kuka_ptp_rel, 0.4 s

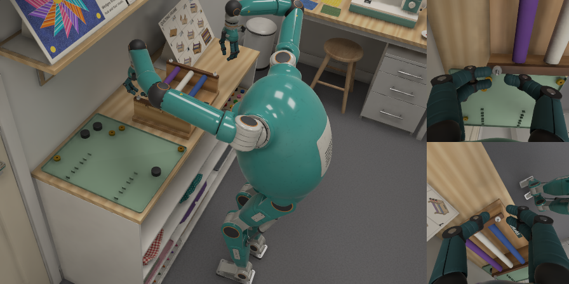R joints 103 107 -64 127 -66 94 77, 349 -339 218, 0 0 -100, -87 50 0, 28, tips 0 -23 145, 12 22 147, -12 22 147. L joints 116 32 -81 57 -80 90 -130, 605 36 146, 1 0 -100, -100 0 -1, 19, tips 0 18 129, 12 -17 131, -12 -17 131. Torso joints 431. Base. Camera -206 1372 1403, 23 -68 -70, -92 -39 8

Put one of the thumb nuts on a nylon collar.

R: GRIP(28.0)
L: PTP_REL {A1 0.48, A2 -0.17, A3 0.19, A4 -0.69, A5 0.18, A6 0.56, A7 -0.34}
L: GRIP(21.0)
L: SET_thumb({thumb_x 0.0, thumb_y 2.1, thumb_z 2.0})
L: SET_index({index_x 0.0, index_y -1.9, index_z 2.1})
L: SET_middle({middle_x 0.0, middle_y -2.0, middle_z 1.9})
